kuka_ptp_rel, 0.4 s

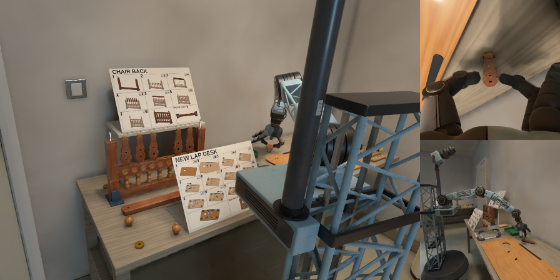R joints 22 75 -15 51 23 36 -85, 938 -461 783, 32 -16 -94, 69 72 11, 37, tips 0 -31 158, 30 123 158, 0 29 160, -30 125 156. Torso joints 535. Base. Camera -519 640 1469, 85 -38 -35, -39 -92 6

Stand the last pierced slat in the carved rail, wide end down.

PTP_REL {A1 -0.09, A2 0.21, A3 0.38, A4 0.02, A5 -2.19, A6 0.25, A7 -4.26}
GRIP(37.0)
